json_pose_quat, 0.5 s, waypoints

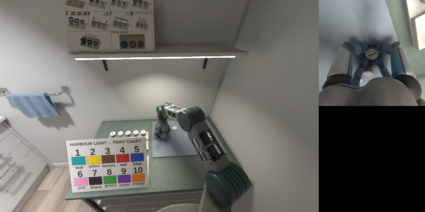R 635 129 827, 0 0 -100, 95 31 0, 35, tips 0 -27 158, 27 0 158, 0 27 158, -27 0 158. Base. Camera 26 161 1566, 81 -1 -59, -2 -100 0
{"arm": {"position": [0.635, 0.129, 0.827], "rotation": [0.001, -0.588, -0.809, 0.000], "gripper": 0.035, "thumb": [0.000, -0.027, 0.158], "index": [0.027, 0.000, 0.158], "middle": [0.000, 0.027, 0.158], "ring": [-0.027, 0.000, 0.158]}, "base": [0.000, 0.000, 0.000]}

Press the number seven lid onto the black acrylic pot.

{"arm": {"position": [0.630, 0.139, 0.848], "rotation": [0.002, -0.588, -0.809, 0.000], "gripper": 0.019, "thumb": [0.000, -0.024, 0.156], "index": [0.022, 0.000, 0.156], "middle": [0.000, 0.022, 0.156], "ring": [-0.022, 0.000, 0.156]}}
